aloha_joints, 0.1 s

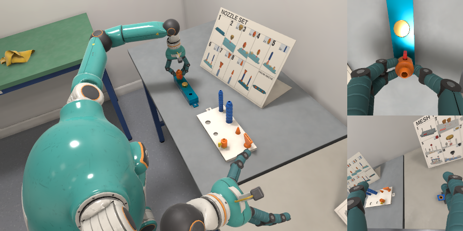R joints 25 79 51 139 -90 89 -26, 387 -319 329, 83 25 -50, 2 -91 -42, 126, tips 0 -75 146, 12 74 147, -12 74 147. L joints 69 92 -49 92 -83 89 -167, 470 463 71, 0 0 -100, -99 12 0, 23, tips 0 21 145, 12 -20 146, -12 -19 146. Torso joints 447. Base. Camera 175 -558 885, 15 68 -72, 92 -36 -14
[1.213, 1.600, -0.864, 1.612, -1.455, 1.560, -2.921, 0.18, 0.000, 0.021, 0.145, 0.012, -0.020, 0.146, -0.012, -0.019, 0.146, 0.441, 1.387, 0.897, 2.421, -1.563, 1.549, -0.450, 1.00, 0.000, -0.075, 0.146, 0.012, 0.074, 0.147, -0.012, 0.074, 0.147, 0.447, 0.000, 0.000, 0.000]

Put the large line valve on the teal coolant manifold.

[1.243, 1.608, -0.849, 1.605, -1.443, 1.605, -2.896, 0.20, 0.000, 0.023, 0.145, 0.012, -0.022, 0.146, -0.012, -0.021, 0.146, 0.440, 1.385, 0.899, 2.422, -1.562, 1.550, -0.451, 1.00, 0.000, -0.075, 0.146, 0.012, 0.074, 0.147, -0.012, 0.074, 0.147, 0.447, 0.000, 0.000, 0.000]
